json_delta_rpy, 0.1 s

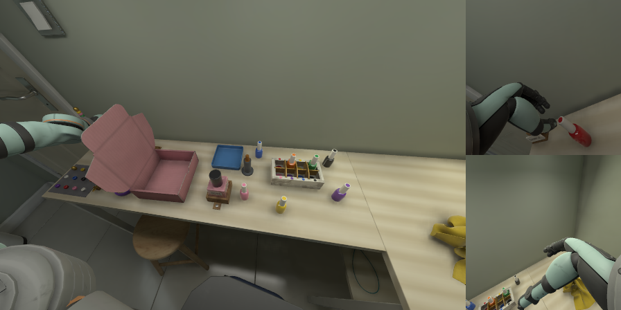R 359 -242 402, 49 56 -67, 72 -69 -4, 81, tips 13 -10 103, 18 89 104, 3 90 105. L 486 664 106, 30 19 -93, -77 -53 -36, 21, tips 13 -23 104, 18 -56 106, 4 -56 105. Base. Head 19 36. Camera 195 30 472, 60 27 -75, 32 -94 -8

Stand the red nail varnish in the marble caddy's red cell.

{"left": {"position": {"x": -0.1, "y": 0.3, "z": -0.8}}}
